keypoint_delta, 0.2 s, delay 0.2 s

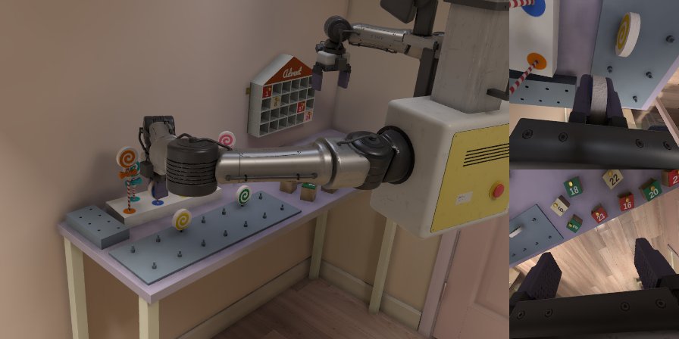R 269 416 1624, 0 100 0, 87 0 50, 94. L -206 634 1232, 0 100 0, 70 0 -71, 12. Base. Camera 764, 3 41 91, 100 -7 0

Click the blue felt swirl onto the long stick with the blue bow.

R500500500 L491427570496500501504500496 B500500500
